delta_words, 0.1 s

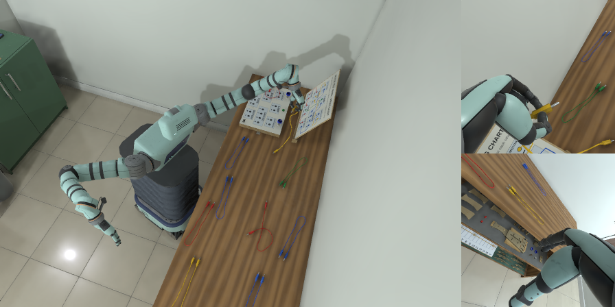R -451 1423 491, -10 99 -11, 80 1 -59, 81, tips 13 -10 103, 18 89 104, 3 90 105. L 414 1237 1129, -7 99 -8, -73 0 68, 2, tips 15 -28 91, 15 -46 93, 5 -38 52. Base. Camera 1615, 5 83 56, 100 -6 0

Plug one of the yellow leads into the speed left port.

R right 2 down 1 near 1 L right 2 down 1 near 1 close 2t502487493i503512492m500500500 B491499510
